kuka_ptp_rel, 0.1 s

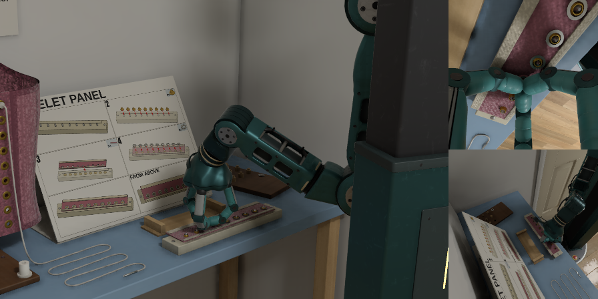R joints -54 -6 125 -20 -84 -152, 288 226 777, 0 0 -100, -93 -38 0, 0, tips 0 -9 134, 7 4 133, -7 4 133. Torso joints 617. Base. Camera -1028 729 1391, 88 -36 -30, -37 -93 3

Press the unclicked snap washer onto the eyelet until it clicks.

PTP_REL {A1 0.09, A2 -0.17, A3 -1.58, A4 0.00, A5 1.60, A6 0.52}
GRIP(2.0)
SET_thumb({thumb_x 0.0, thumb_y -5.1, thumb_z 4.0})
SET_index({index_x 6.2, index_y 4.0, index_z 5.9})
SET_middle({middle_x -7.3, middle_y 4.0, middle_z 5.1})
